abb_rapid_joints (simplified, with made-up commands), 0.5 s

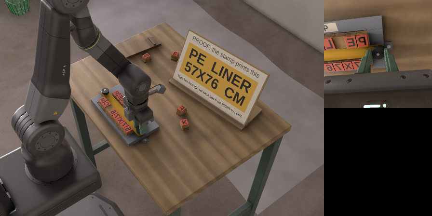R joints -1 29 121 -1 29 2, 364 -62 47, 1 0 -100, -2 -100 0, 26. Torso joints 429. Base. Camera -72 -790 1114, 39 53 -75, 81 -59 0
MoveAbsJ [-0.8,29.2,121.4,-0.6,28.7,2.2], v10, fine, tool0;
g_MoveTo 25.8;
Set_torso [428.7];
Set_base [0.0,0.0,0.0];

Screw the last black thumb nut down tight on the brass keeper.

MoveAbsJ [-0.7,29.2,121.3,0.1,28.8,69.2], v10, fine, tool0;
g_MoveTo 15.9;
Set_base [-0.1,0.1,0.0];
